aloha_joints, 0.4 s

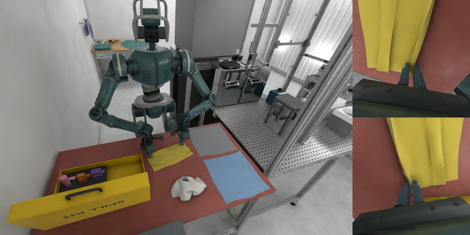R joints 44 31 -72 94 51 -84 -42, 415 -125 14, 1 0 -100, 98 19 1, 10. L joints 35 30 -67 103 43 -90 -17, 369 110 15, 1 0 -100, -98 -19 -1, 11. Torso joints 480. Base. Camera 1117 -199 843, -75 26 -60, 30 95 4
[0.615, 0.531, -1.166, 1.798, 0.757, -1.573, -0.295, 0.10, 0.772, 0.542, -1.261, 1.648, 0.886, -1.470, -0.731, 0.09, 0.480, 0.000, 0.000, 0.000]

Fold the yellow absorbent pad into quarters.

[0.619, 0.532, -1.163, 1.802, 0.763, -1.581, -0.294, 0.00, 0.774, 0.544, -1.259, 1.650, 0.893, -1.478, -0.732, 0.00, 0.480, 0.000, 0.000, 0.000]
